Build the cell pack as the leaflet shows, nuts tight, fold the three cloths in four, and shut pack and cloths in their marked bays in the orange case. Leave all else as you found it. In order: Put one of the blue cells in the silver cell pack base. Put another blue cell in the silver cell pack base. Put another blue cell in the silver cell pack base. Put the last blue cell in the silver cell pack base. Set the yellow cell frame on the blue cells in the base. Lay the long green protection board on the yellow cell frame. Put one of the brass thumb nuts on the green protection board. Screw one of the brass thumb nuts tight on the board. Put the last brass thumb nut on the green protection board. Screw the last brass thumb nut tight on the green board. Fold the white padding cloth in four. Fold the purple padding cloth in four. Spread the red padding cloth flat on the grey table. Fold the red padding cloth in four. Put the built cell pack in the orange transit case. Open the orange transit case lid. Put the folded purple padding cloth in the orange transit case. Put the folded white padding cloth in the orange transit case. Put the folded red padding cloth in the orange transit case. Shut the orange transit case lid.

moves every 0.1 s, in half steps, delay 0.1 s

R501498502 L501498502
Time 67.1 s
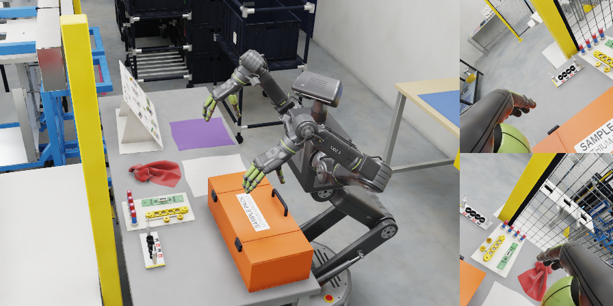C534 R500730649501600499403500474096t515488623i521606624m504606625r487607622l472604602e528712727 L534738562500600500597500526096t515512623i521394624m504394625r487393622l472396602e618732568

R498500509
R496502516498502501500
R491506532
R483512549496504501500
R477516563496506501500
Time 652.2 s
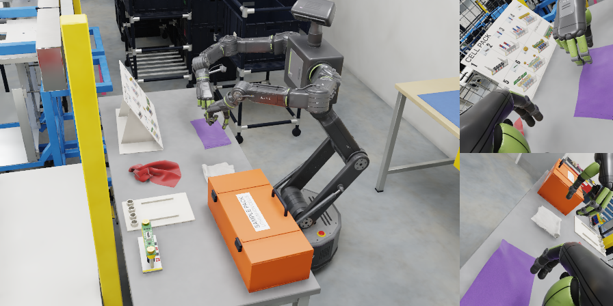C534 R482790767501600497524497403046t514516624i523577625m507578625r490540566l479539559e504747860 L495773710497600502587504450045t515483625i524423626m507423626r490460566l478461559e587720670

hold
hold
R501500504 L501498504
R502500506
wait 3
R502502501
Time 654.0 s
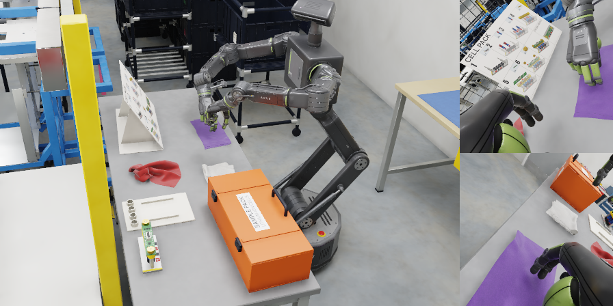C534 R486809764501600497529497404046t514516624i523577625m507578625r490540566l479539559e506756856 L495773711497600502587504450045t515483625i524423626m507423626r490460566l478461559e587720670

R501512502
R503504503
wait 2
R501498502
hold
R502504501
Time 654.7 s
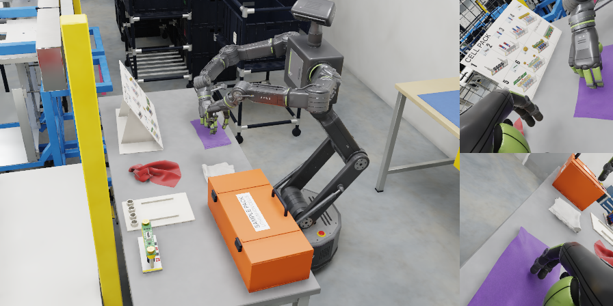C534 R485812764501600497529497404046t514516624i523577625m507578625r490540566l479539559e506758856 L495773711497600502587504450045t515483625i524423626m507423626r490460566l478461559e587720670

R502512501
R501512502
R501508502
R502506501
R503508503
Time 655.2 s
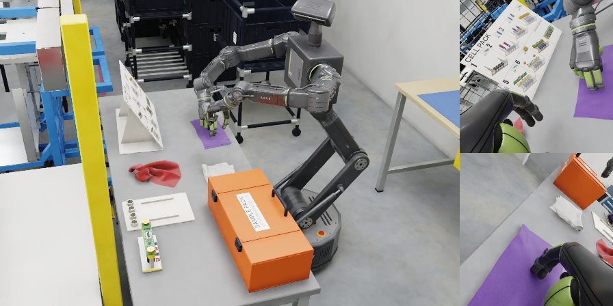C534 R485814764501600497529497404046t515516624i523577625m507578625r490540566l479539559e507759856 L495773711497600502587504450045t515483625i524423626m507423626r490460566l478461559e587720670

R501508504t501500500 L501498504
Rt501500500
hold
Rt500501500m500499500
R503508503t501508499i500496500m500496499r500500499l500500499
Rt501516498i500493499m499492498r500500497l500500497
Rt502521496i499490498m499490497
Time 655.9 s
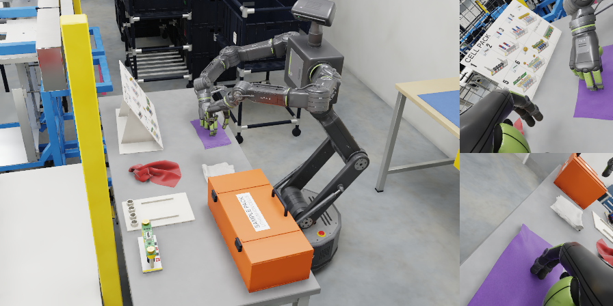C534 R485815764501600497529497404045t515516624i523577625m507576625r490540566l479539559e507759855 L495773711497600502587504450045t515483625i524423626m507423626r490460566l478461559e586720670

Rt501518497i499491499m500492498r500500497
Rt500507499i500495500m500495500r500500497l501501498
R501506504t500499501m500498501l501501498
Rt499495502r500500497l501501498
Rt499495502m500500501r500501497l500500498
